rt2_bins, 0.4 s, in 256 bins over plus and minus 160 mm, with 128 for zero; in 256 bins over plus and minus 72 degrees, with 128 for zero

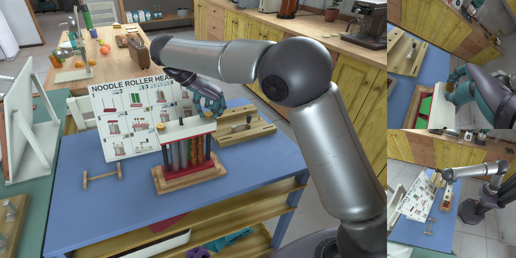R 533 126 243, -1 -1 -100, -31 -95 1, 23, tips 15 27 124, 25 65 125, 6 65 125, -10 42 56, -22 42 51. Base. Camera -16 361 645, 75 -25 -61, -34 -94 -3

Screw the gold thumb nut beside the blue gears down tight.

0 128 128 128 129 127 206 156 128 124 128 128 133 128 128 134 128 128 127 132 128 127 132 128 128 128
